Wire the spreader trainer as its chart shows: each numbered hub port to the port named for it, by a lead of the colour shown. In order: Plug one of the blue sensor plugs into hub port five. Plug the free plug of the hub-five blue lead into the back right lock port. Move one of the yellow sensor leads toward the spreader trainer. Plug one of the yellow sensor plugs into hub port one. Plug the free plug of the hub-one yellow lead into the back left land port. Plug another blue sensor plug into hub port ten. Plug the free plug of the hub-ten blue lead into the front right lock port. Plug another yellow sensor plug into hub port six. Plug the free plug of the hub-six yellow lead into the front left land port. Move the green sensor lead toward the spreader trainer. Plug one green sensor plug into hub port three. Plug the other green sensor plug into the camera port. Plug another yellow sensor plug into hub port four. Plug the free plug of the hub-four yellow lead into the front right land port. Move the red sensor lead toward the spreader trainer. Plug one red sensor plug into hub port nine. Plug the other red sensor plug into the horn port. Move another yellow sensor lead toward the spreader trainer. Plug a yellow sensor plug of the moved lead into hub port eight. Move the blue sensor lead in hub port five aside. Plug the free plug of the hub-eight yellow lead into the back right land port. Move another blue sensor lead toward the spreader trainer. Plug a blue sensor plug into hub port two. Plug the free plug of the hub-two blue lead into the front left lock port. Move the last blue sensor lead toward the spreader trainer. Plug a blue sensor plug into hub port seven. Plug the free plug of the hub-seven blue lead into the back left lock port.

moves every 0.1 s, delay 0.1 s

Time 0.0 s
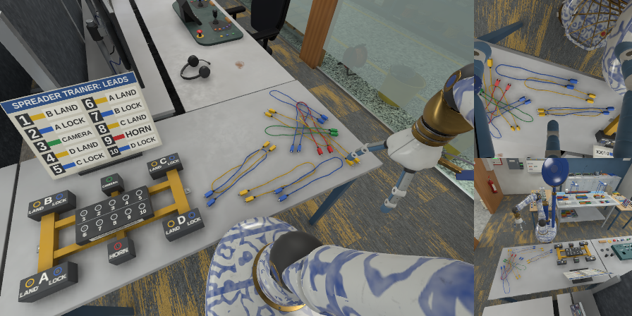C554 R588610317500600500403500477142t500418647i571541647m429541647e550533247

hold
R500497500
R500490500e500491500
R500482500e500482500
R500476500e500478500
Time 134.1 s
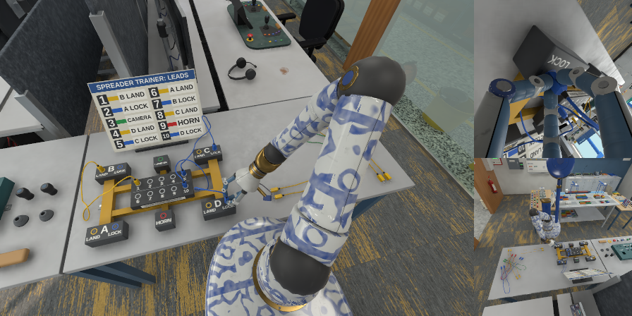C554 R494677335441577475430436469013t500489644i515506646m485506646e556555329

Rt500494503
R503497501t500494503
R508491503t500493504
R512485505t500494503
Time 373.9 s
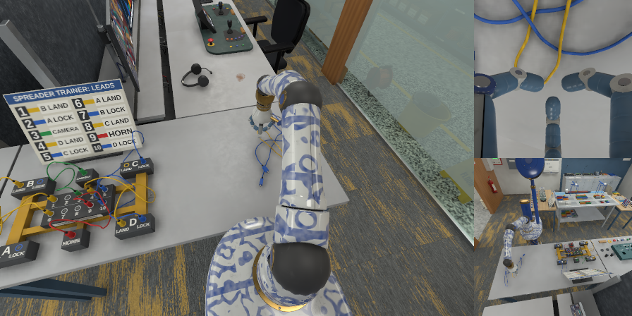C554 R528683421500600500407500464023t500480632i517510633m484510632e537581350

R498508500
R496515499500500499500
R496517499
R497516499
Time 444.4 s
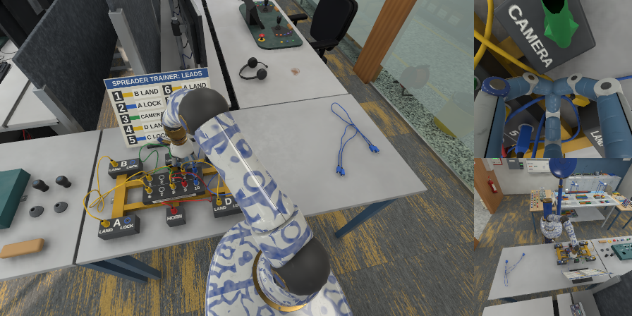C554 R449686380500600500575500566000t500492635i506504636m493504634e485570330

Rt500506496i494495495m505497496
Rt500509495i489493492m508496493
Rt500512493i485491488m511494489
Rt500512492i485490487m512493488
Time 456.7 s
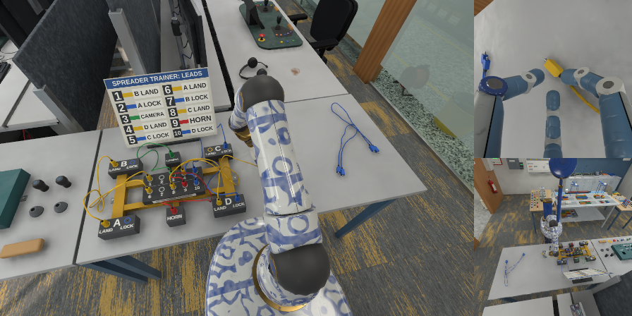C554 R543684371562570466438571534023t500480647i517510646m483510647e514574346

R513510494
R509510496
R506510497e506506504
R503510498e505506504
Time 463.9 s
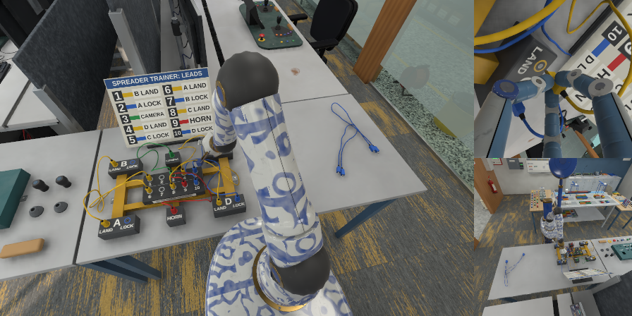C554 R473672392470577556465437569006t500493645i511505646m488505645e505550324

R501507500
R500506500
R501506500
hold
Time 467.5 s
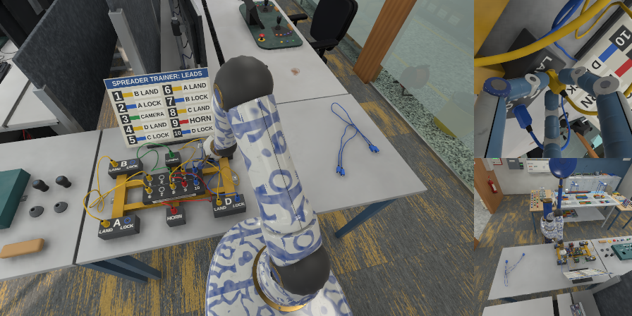C554 R474676392470577556465437569019t500484645i517507646m483508646e503553327

R501499499t500497502m500501501
R503495496t500496502i500501500
R504489492t500496502
R505485490
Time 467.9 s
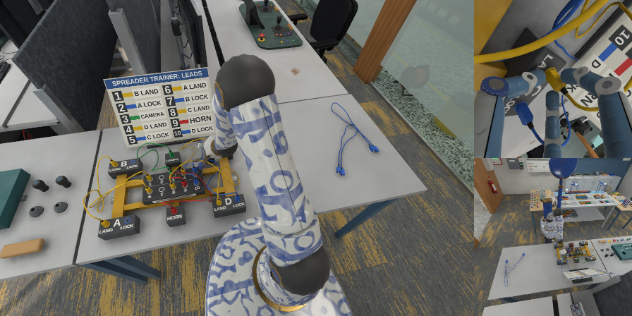C554 R474675391470577556465437569023t500481647i517509647m483509647e504552326

R506483489t500500499
R506476490t500501500
R505467490t500501500
R504459491
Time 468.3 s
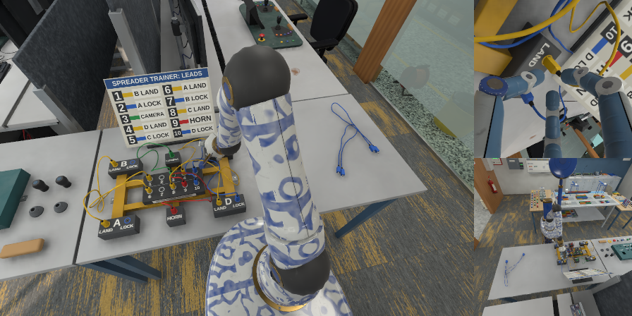C554 R477666386470577556465437569024t500480647i517509647m483509647e508546319

R503455493
R502456494
R503460495
R502468497
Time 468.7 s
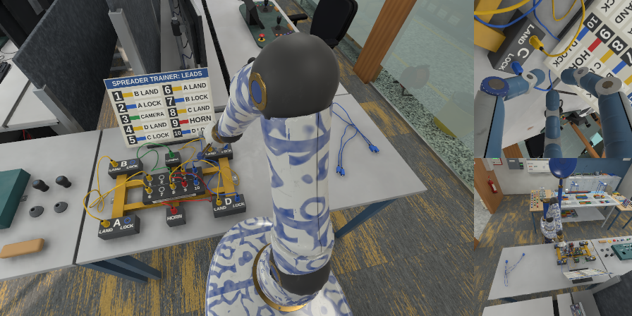C554 R478647383470577556465437569023t500481647i517509647m483509647e516535305

R501477498
R500487499
hold
hold
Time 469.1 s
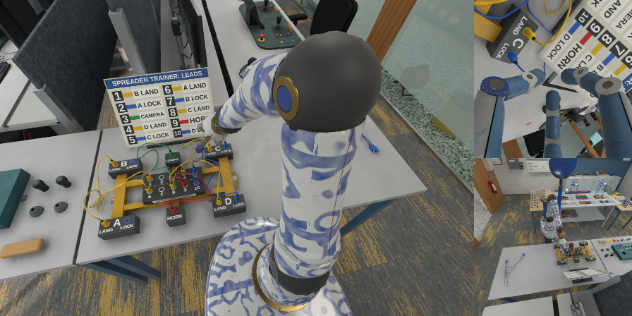C554 R479639382471577556465437569023t500481647i517509647m483509647e522531297

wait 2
Rt500499500m500501500
Rt500491503i508505503m492505503
Rt500471506i525515506m475515506
Rt500455503i542525503m458524503
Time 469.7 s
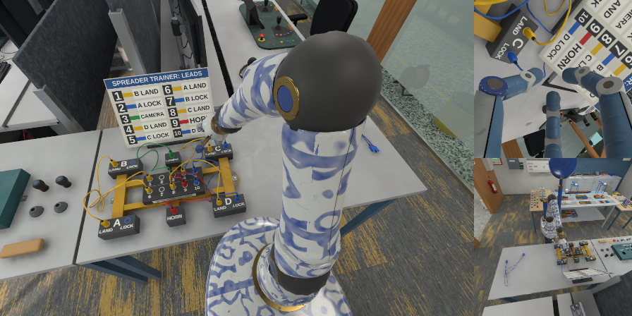C554 R479639382470577556465437569034t500475649i521512648m479512649e522532297

Rt500453497i544526497m456526497
Rt500466494i531518494m469518494
Ri516509495
Rt500492498
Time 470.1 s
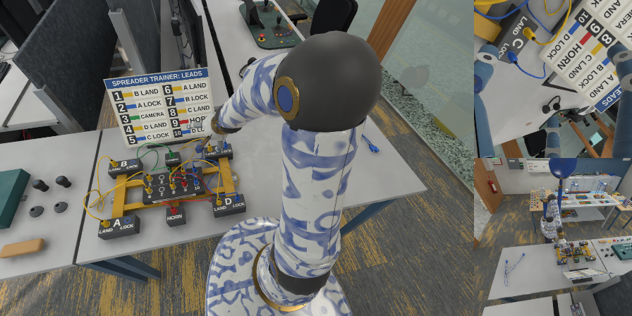C554 R479639382470577556465437569140t500422648i567539648m433539648e522532297

hold
Rt500499500
R502500501t500507500i498499500m502499500
R509502505499498498500t500513500i493496500m507496500
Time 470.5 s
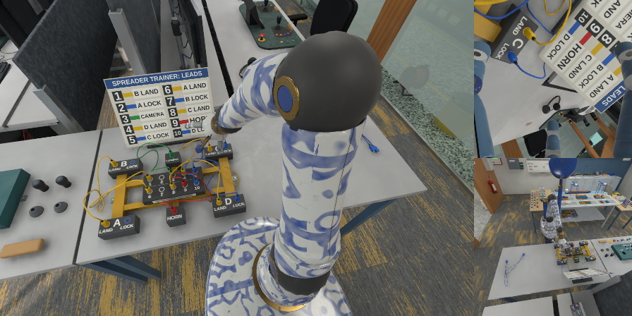C554 R479639382470577556465437569142t500418647i570541647m430541647e522532297

R519503510497496495500i490494500m509494500
R530504515496493492500t500509499i491495499m509495499
R537505518495491491500t500506499i491495499m508495499
R542506521493490490500t500505500i491495500m509495500
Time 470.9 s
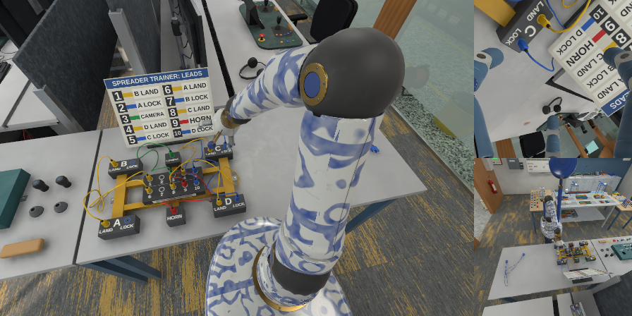C554 R488641387474582550454444569121t500432647i559534647m441534647e530533302

R546507524492489489500t500505500i490494500m510494500
R548508525492488489500t500506500i490494500m510494500
R549508524492488489500t500507500i490494500m510494500
R549508524492487489500t500508500i490494500m510494500
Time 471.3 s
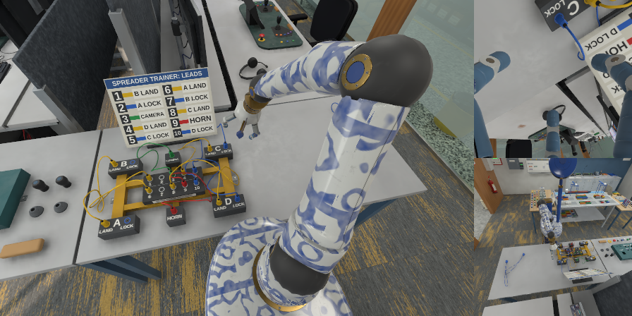C554 R508644396480591536435460565098t500440646i547528647m452528647e546539312

R548508524491487490500t500508500i490494497m510494497
R547508524491487490500t500508500i490494493m510494493
R547508524491487491500t500508500i490494489m510494489
R547509524491487491500t500509499i489494489m511494489
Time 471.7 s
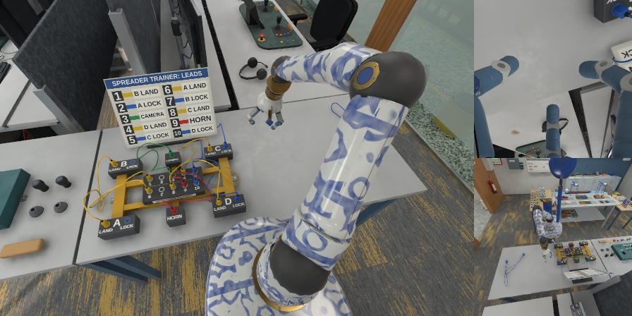C554 R529648406488597520418479554071t500449647i534520642m465520642e557550323

R547509524491487492500t500511493i490494492m510494492
R542508522492488493500t500512490i491495497m510495497
R536507518493490494500t500512488m506497499
R526505513495493495500t500511492i495497500m505497500
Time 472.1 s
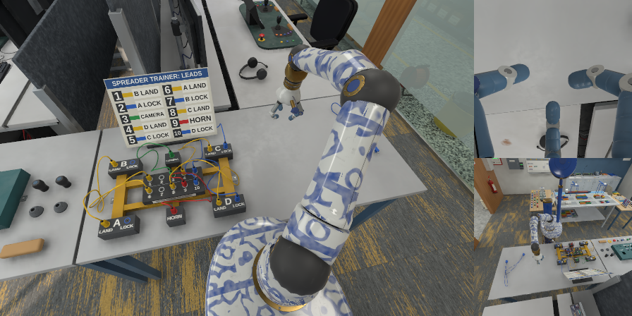C554 R549651415496600505408494539043t500464638i523513633m477513633e562564334

R516503509497495496500t500508496i495497500m504497500
R508501505t500506499
Rt500505500
R500500500t500505500
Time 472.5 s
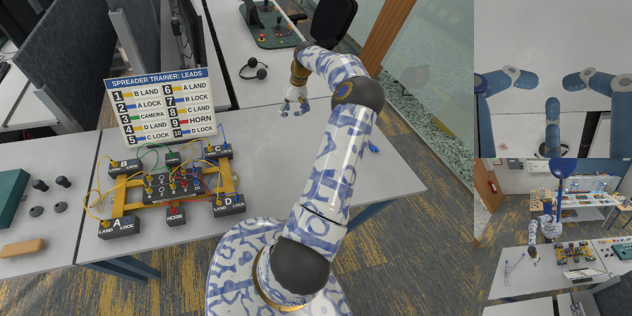C554 R556652418499600500406499534028t500474633i517510633m482510633e562571339

R500500500500500500500t500502499i499499499m502500499
Rt500504498i496498497m505498497
Rt500499500i500500499m501500500
Rt500502500i498499499m503498499
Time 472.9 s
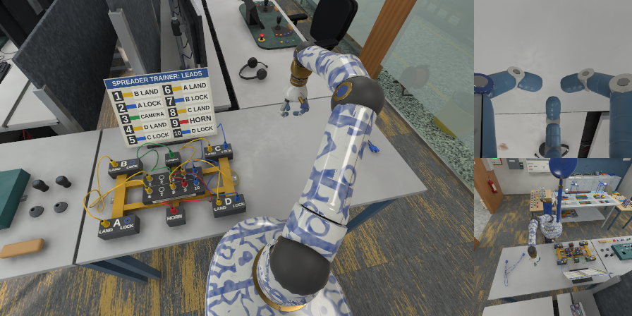C554 R556652418500600500406499534021t500479631i515509631m485509631e562571339

Rt500501501i502501501m498501501 B500496500
B500489499
B499481499
Ri501501501 B499473498
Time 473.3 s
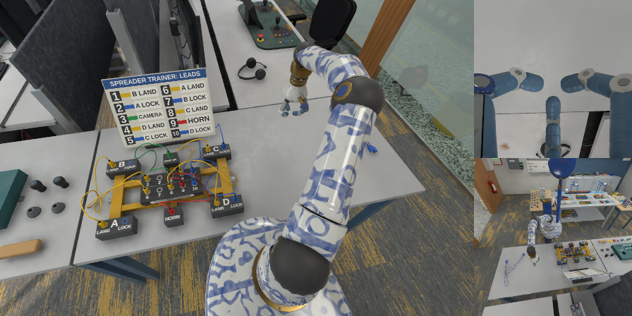C554 R556652418500600500406500534023t500480632i516509632m484510632e561571339

B499466498
B499460497
B498454497
B498450497
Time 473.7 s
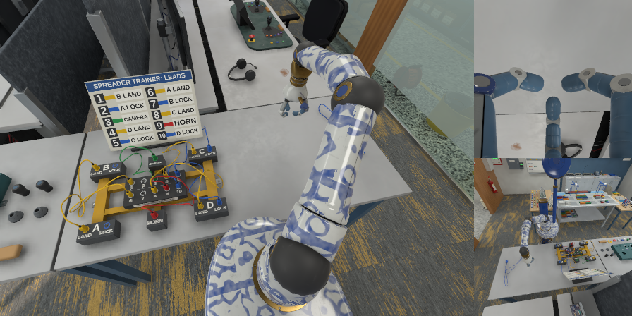C554 R556652418500600500406500534023t500480632i517510632m483510632e559571339

R500500500 B498448496
B498446496
B498446496
B498446496
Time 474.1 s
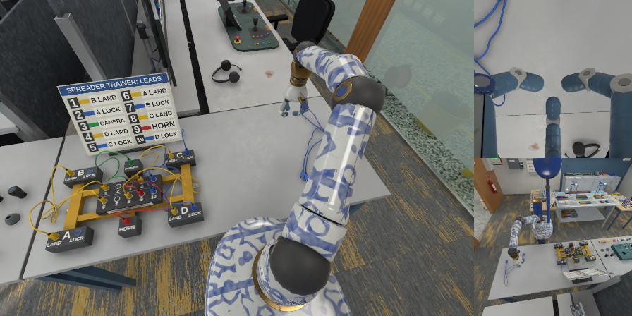C554 R555652418500600500406500534023t500480632i517510632m483510632e559571339

B498449496
B499453497
B499458498
B499465498
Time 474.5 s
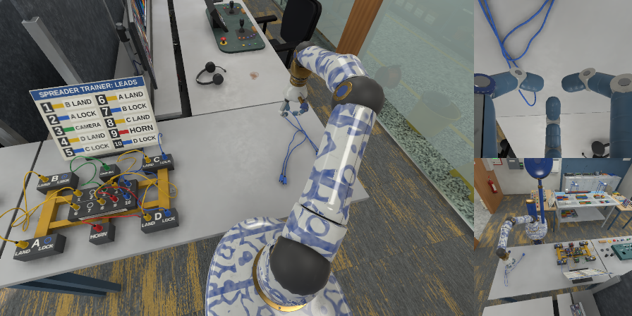C554 R555652418499600500406499534023t500480632i517510632m483510632e559571339

B499472498
B499479498
B499487499
hold
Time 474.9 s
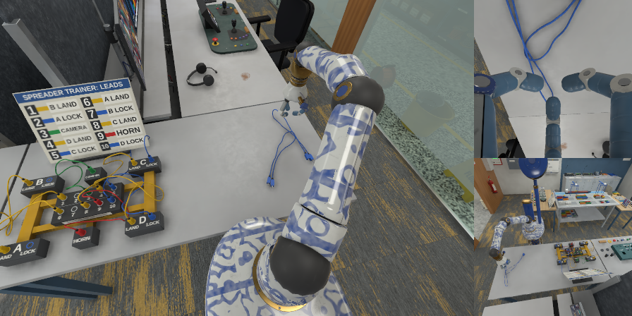C554 R555652418499600500406499534023t500480632i517510632m483510632e560571339

hold
hold
hold
hold
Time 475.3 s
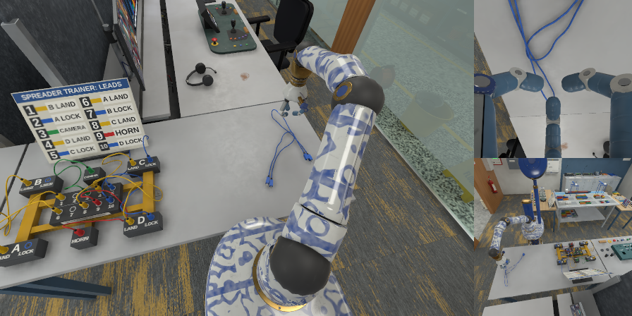C554 R555652418500600500406499534023t500480632i517510632m483510632e561571339

hold
R500511500
R499525500
R499537501
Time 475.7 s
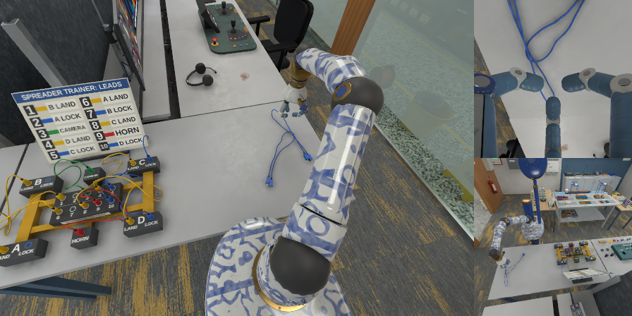C554 R555656418500600500406499534023t500480632i517510632m483510632e562572340

R499543501
R499545500
R498543500
R499534500
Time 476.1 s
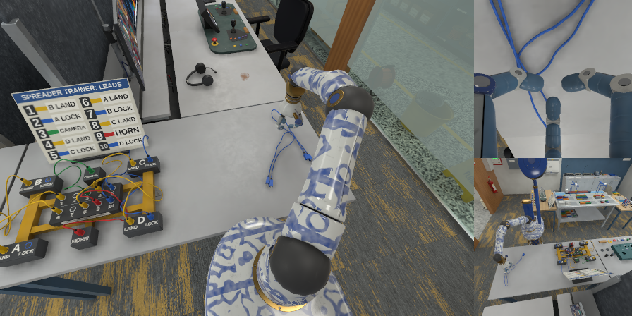C554 R555674418499600500406500534023t500480632i517510632m483510632e562580343

R499524500
R500512499500500499500
hold
hold
